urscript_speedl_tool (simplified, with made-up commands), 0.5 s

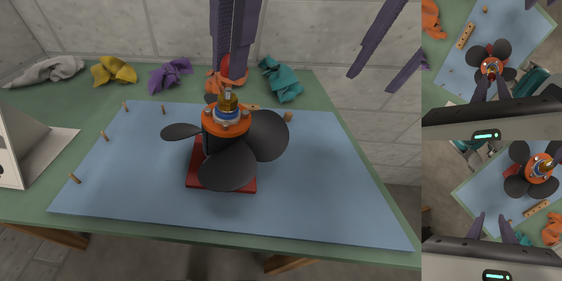R 238 120 236, 0 100 0, -63 0 78, 40. L 25 107 238, -1 100 -1, 63 0 -78, 23. Base. Head 0 48. Camera 355, 0 74 67, 100 0 0

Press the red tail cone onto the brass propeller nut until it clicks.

right: speedl(in_tool([0.000, 0.000, 0.000, 0.00, 0.00, 0.00]), a=5)
right: rq_move(174)
left: speedl(in_tool([0.004, 0.004, 0.019, 0.00, 0.00, -0.01]), a=5)
left: rq_move(255)
set_base([0.000, 0.000, 0.000])
set_head([0.00, 0.00])
